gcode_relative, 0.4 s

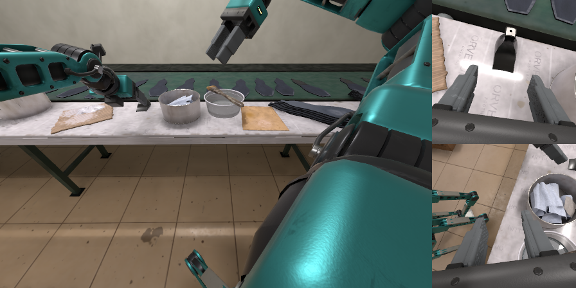R 390 -361 207, 20 64 -74, 95 -31 0, 47. L 636 -200 61, 55 -47 -69, -65 -76 0, 69. Camera 99 -60 276, 53 -54 -65, -71 -70 0

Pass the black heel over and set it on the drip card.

T1 G91 G1 X0.0 Y0.1 Z0.0
T2 G91 G1 X17.8 Y-14.9 Z-16.6 A-6.7 B-7.8 C0.5 S69.0
